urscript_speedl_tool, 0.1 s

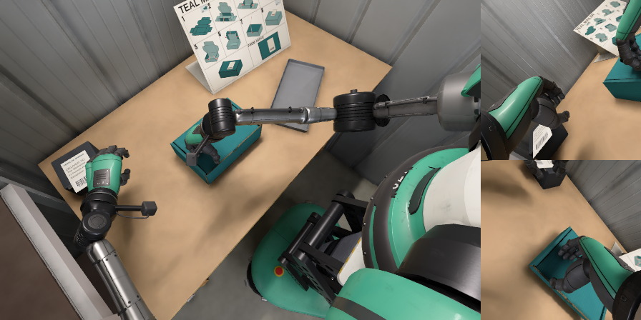R -104 611 302, 18 98 -11, -85 21 49, 52, tips 15 14 124, 21 81 125, 4 80 125, -12 85 122, -28 87 109. L -312 565 255, -15 85 50, 13 52 -84, 26, tips 15 -28 124, 21 -71 126, 4 -66 125, -12 -67 122, -27 -69 109. Base. Camera 1504, -1 90 43, 100 1 0

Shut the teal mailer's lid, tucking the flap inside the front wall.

speedl(in_tool([0.000, 0.000, 0.000, 0.00, 0.00, 0.00]), a=5) # right
rq_move(102) # right
set_thumb([0.000, 0.000, 0.000]) # right
set_index([0.000, 0.000, 0.000]) # right
set_middle([0.000, 0.000, 0.000]) # right
set_ring([0.000, 0.000, 0.000]) # right
set_little([0.000, 0.000, 0.000]) # right
speedl(in_tool([-0.129, 0.044, 0.004, 0.38, -0.31, -0.46]), a=5) # left
rq_move(232) # left
set_thumb([-0.003, 0.041, 0.009]) # left
set_index([-0.001, 0.031, 0.004]) # left
set_middle([0.000, 0.000, 0.000]) # left
set_ring([0.000, 0.000, 0.000]) # left
set_little([0.000, 0.000, 0.000]) # left
set_base([0.000, 0.000, 0.00])
